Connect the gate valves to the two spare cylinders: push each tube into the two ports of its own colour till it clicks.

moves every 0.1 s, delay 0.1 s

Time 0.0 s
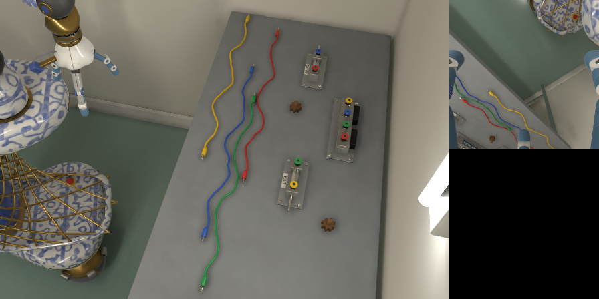C555 R414716450501600501489499599142t500418647i571541647m429541647e339645482

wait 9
R500500500500501500500
R501503498500504500500t500506500i495497500m505497500
R503506495499508501500t500512500i490494500m510494500
R506511490498515502500t500511500i490494500m510494500
R508516486498523502500t500509499i491495499m509495499
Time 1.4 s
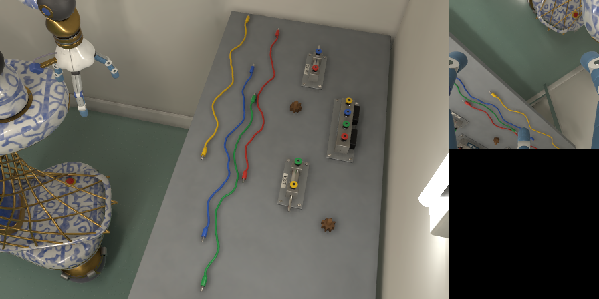C555 R414718449500600500494500600135t500424647i565538647m435538647e340645482

R510521483498529502500t500506500i491495500m509495500
R512524481497533502500t500505500i490495500m510495500
R513525480496534502500t500506500i490494500m510494500
R512524480496534503500t500507500i490494500m510494500
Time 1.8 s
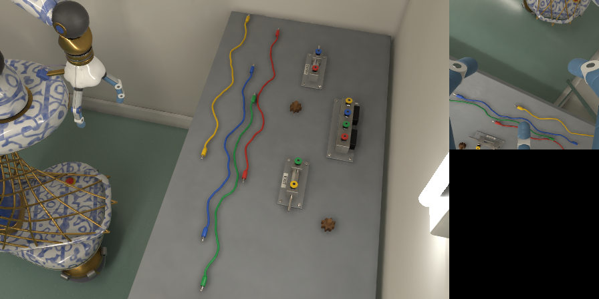C555 R418726442496600498534503594110t500434647i554531647m446531647e351647481

R512525479497535503500t500508500i490494500m510494500
R512525479497536502500t500508500i490494499m510494499
R512525479496535502500t500508500i490494495m510494495
R512525479496535502500t500508500i490494491m510494491
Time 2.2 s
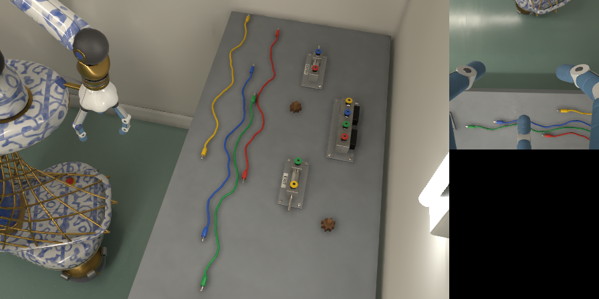C555 R423737433490599497575509565086t500444647i542524647m458524647e365651478

R513525479497534503500t500509500i489494487m511494487
R512525479497535503500t500510496i490494490m510494490
R512525479496535502500t500512492i490494495m510494495
R511525480496534502500t500512488i492495498m508495498
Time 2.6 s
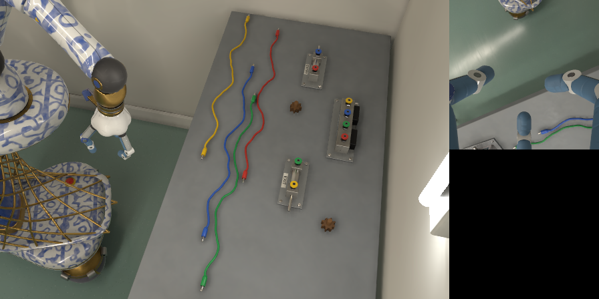C555 R428747425484599500597516519057t500455646i528516634m472516634e380659475

R511522482497531502500t500512490i495497500m505497500
R509519484497526502500t500510494i497498500m503498500
R506514488498519501500t500508497
R504508493499512500500t500506499
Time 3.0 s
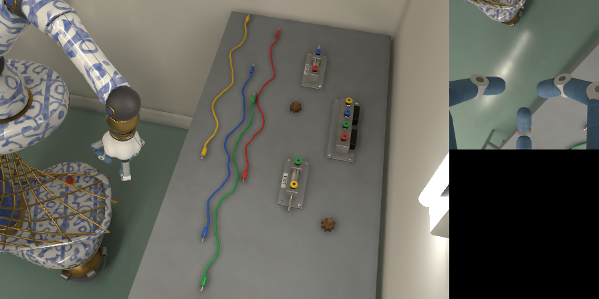C555 R433757417481598504595520474036t500470634i521512633m479512633e392669470

R502503497499506500500t500505500
R500501499t500495501i495497497m505497497
R500500500t500502500i499500500m501500500
Ri500501500m500501500
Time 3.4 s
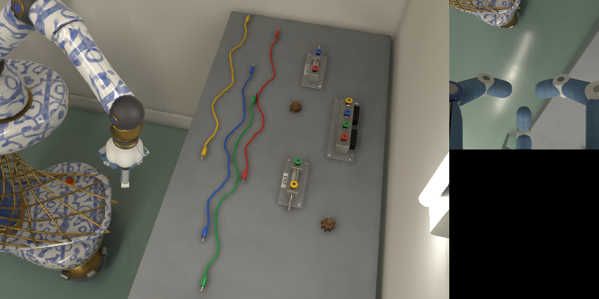C555 R434759415480598505591520463030t500475633i519511632m481511632e394671468

hold
B503500500
B507501500
Ri501500500 B513501500
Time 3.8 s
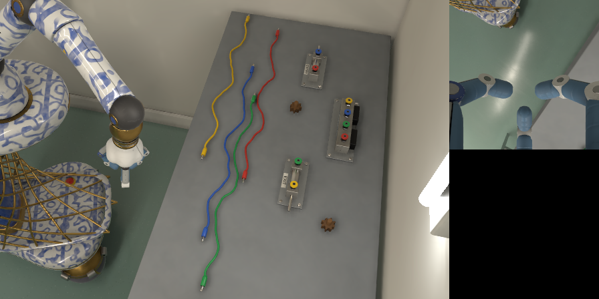C555 R434759415481598504591520463028t500477633i519511632m481511632e394671468

B518502500
B524502500
B528503500
B532503500
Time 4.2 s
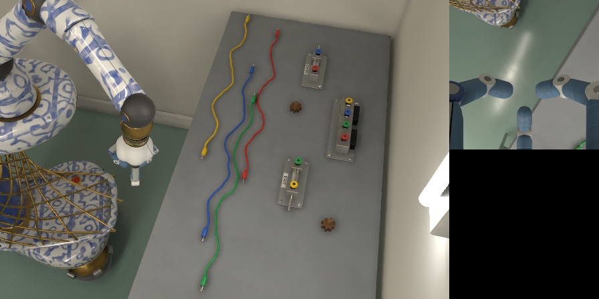C555 R441759416481598504591520464029t500478633i520511632m481511632e401671470

B536504500
B540504500
B543504500
B544504500
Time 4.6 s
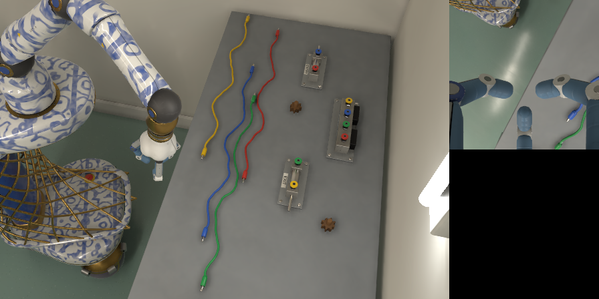C555 R456759420481598504591520464029t500478633i520511632m481511632e416671473

B546505500
B547505500
B548505500
B547504500
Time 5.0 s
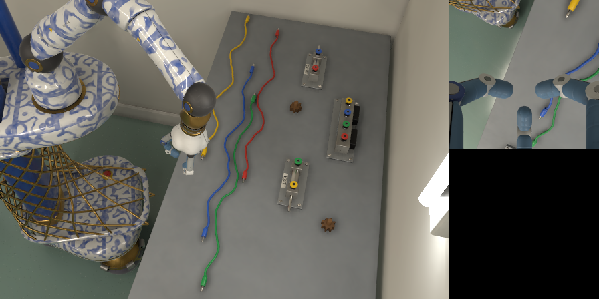C555 R475759424481598504591520464029t500478633i520511632m481511632e435671477

B545504500
B543504500
B541504500
B539504500
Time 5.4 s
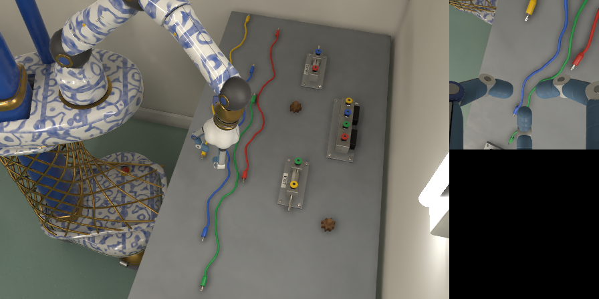C555 R494759428481598504591520464029t500478633i520511632m481511632e454671481

B535504500
B531503500
B526502500
B521502500
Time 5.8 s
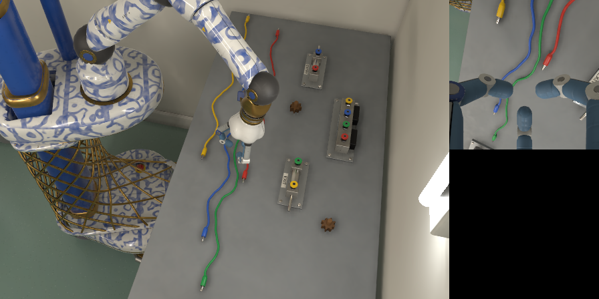C555 R509759431481598504591520464029t500478633i520511632m481511632e469671485

B516502500
B511501500
hold
hold
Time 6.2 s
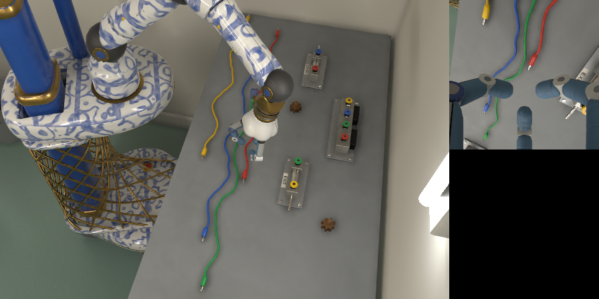C555 R516759433481598504591520464029t500478633i520511632m481511632e476671486

hold
hold
hold
R499508500500500499500
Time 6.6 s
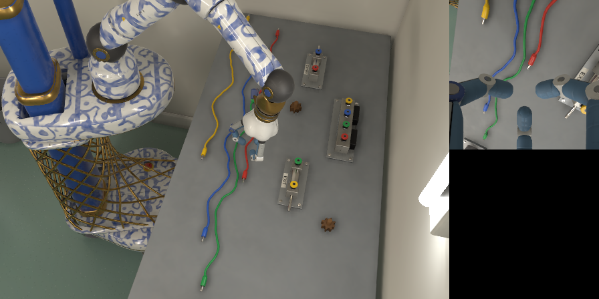C555 R516759432481598504591520464029t500478633i520511632m481511632e476671486

R499518500500500498500
R499532501499500497500
R499543501499500496500
R498547501499500496500
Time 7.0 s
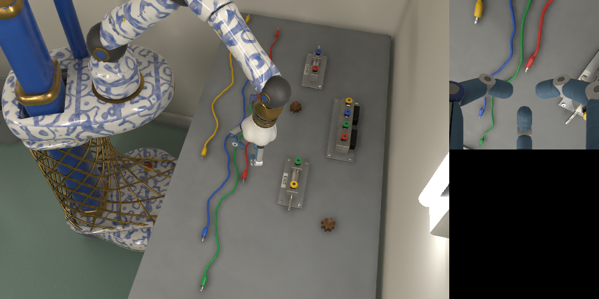C555 R516766432483598504591517463029t500478633i520511632m481511632e477672486

R498544500499500496500
R499532500
R500520501500500498500
R500509500
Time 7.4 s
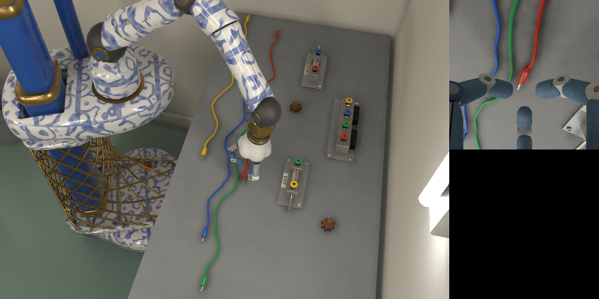C555 R515784433487599503592513463029t500478633i520511632m481512632e481677483

R499502500
hold
hold
R500506502
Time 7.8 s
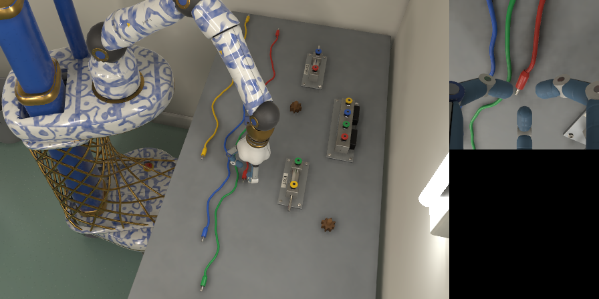C555 R515787433488599503592512463029t500478633i520511632m481512632e481678483

R500514503
R500520504
R500522503
R499517502
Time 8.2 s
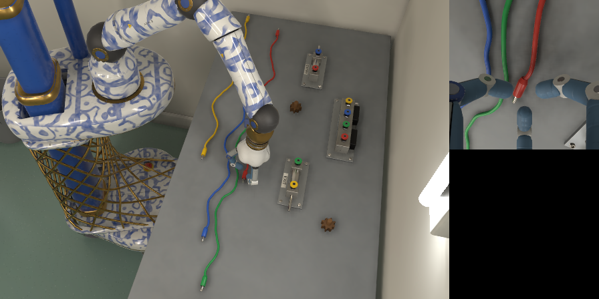C555 R515792434488599503592512463029t500478633i520511632m481512632e483680482

R499510501
R499504501
Ri500500501
Rm499500501
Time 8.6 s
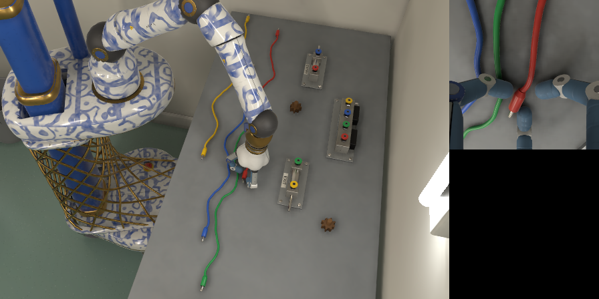C555 R515796434489599503592512463028t500478633i519511631m481511632e484682481

R499502500500500500500
Ri501500502
Rt500503500i499499502m501499501
Rt500505500i497498501m503498501
Ri497498501m504498501
Rt500504500i496498501m504498501
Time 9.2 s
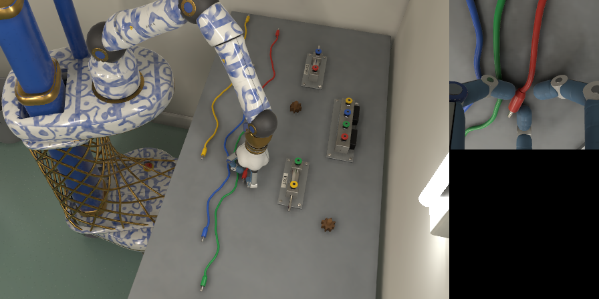C555 R515796434489599503592511463023t500481633i517510632m483510632e484682481

Rt500498500i496498501m504498501
Rt500498500m504497501
Ri496498501
Ri496498501m504497500
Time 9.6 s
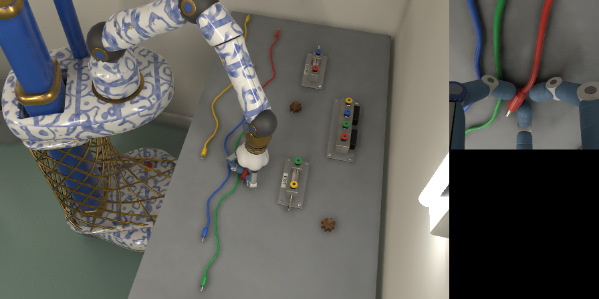C555 R515796434489599503592511463017t500480633i513507632m488508632e484682481

Ri496498501m504497501
Ri496498500m504497500
Ri496498500m504497500
Ri496498500m504497500
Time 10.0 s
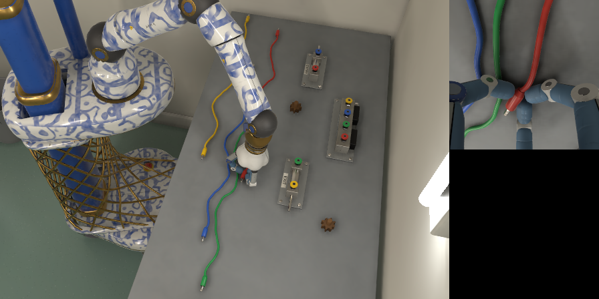C555 R515796434489599503592511463011t500480633i508505632m491505632e484682481

Ri496498500m504497500
Ri501500500m504497500
Ri501501500m504497500
Rm505497500
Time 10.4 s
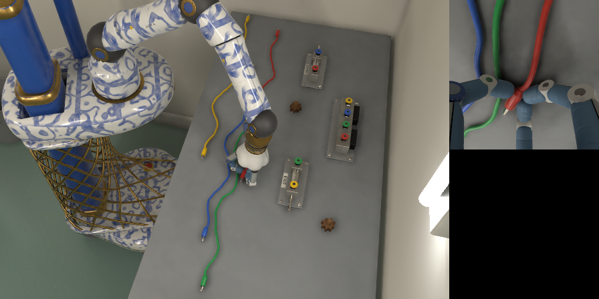C555 R515796434489599502592511463008t500479634i507503633m494504633e484682481

hold
Rm505497500
Rt500503499m503497499
Rt500509496i492497495m507495494
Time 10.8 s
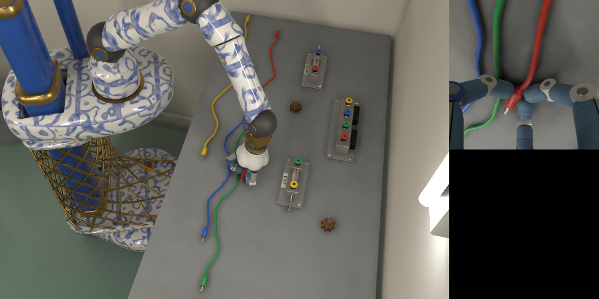C555 R515796434489599502592511463008t500478634i509504633m496503633e484682481

Rt500515492i485493488m514491487
Rt500518489i481490483m518488481
hold
Rm518488482
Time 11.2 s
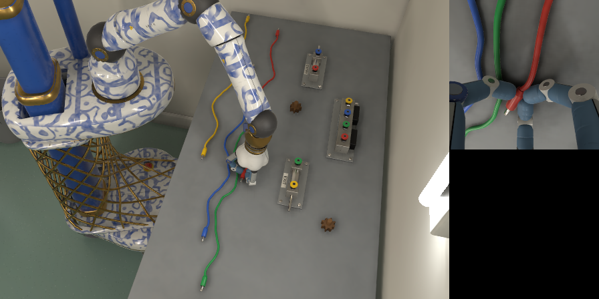C555 R515796434489599503592511463005t500481633i507503632m496504632e484682481

hold
hold
R500496501
R501490501
R502481501501501498500
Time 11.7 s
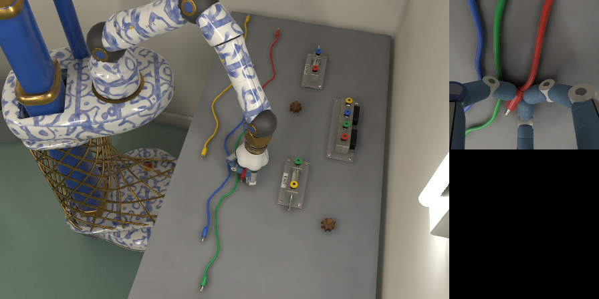C555 R515796434489599503592511463005t500482633i507504632m497504632e484682482

R505475502502503496500e490486504
R511472504504506491500
R519473506506510486500
R525478509508514481500
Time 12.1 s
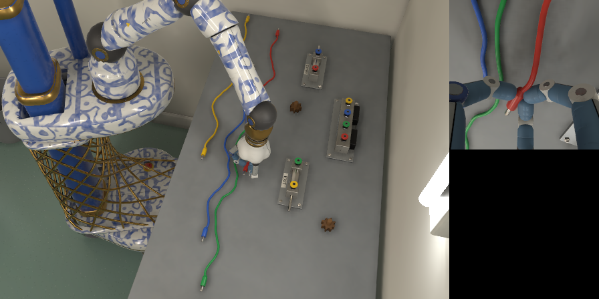C555 R518787435496600506591506459005t500482633i507504632m497504632e479676483

R530484512510517477500
R534486513512519474500
R535486514512519473500
R536487514512519472500
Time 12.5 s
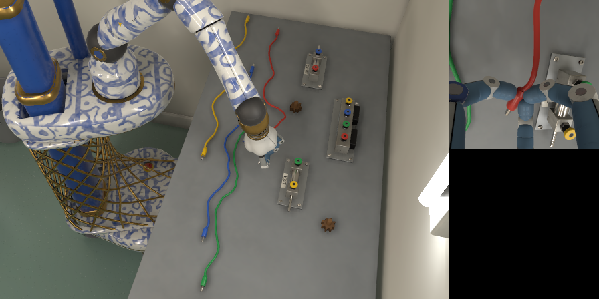C555 R531779440529594516578486439005t500482633i507504632m497504632e471669478

R536487515512520472500e484495482
R535487514512520473500e489499483
R535488515512519473500e496504486
R535488515512519473500e506510491
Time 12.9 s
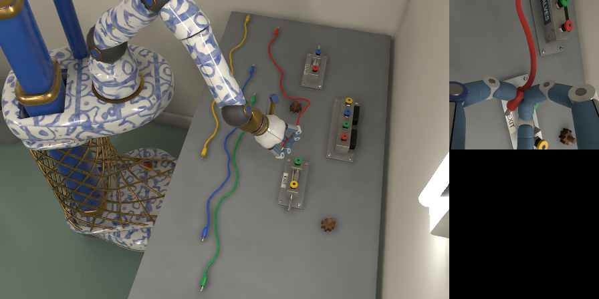C555 R547772446567573516549473417005t500482633i507504632m497504632e464667471

R537488515512520472500
R536489514511520472500
R535490513511520473500
R524493509507514481500
